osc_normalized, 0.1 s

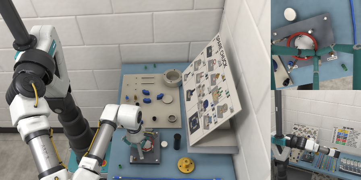R 381 -202 16, 6 1 -100, -72 -69 -5, 2, tips 0 -9 166, 6 4 167, -6 4 167. Base. Camera 482 -727 1073, -10 64 -76, 99 5 -9

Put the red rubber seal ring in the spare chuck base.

[0.000, 0.003, -0.026, 0.000, 0.000, 0.000, 1.00, 0.000, 0.000, 0.000, 0.000, 0.000, 0.000, 0.000, 0.000, 0.000, 0.000, 0.000, 0.000]
